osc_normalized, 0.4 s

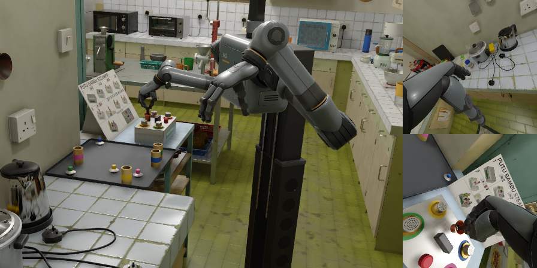R 259 -621 157, -13 -23 -96, 95 -32 -5, 3, tips 17 36 122, 24 53 124, 6 59 125, -14 43 56. L 381 472 458, 0 0 -100, -100 0 0, 96, tips 17 13 122, 29 -106 123, 6 -107 125, -18 -107 121. Base. Camera 879 1476 791, -38 -87 -33, -92 38 5

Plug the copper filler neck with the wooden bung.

[0.000, -0.001, -0.059, 0.000, 0.000, 0.000, 1.00, 0.000, 0.000, 0.000, 0.000, 0.000, 0.000, 0.000, 0.000, 0.000, 0.000, 0.000, 0.000, 0.000, 0.000, 0.000, 0.000, 0.000, 0.000, -1.00, 0.000, 0.000, 0.000, 0.000, 0.000, 0.000, 0.000, 0.000, 0.000, 0.000, 0.000, 0.000, 0.000, 0.000, 0.000]
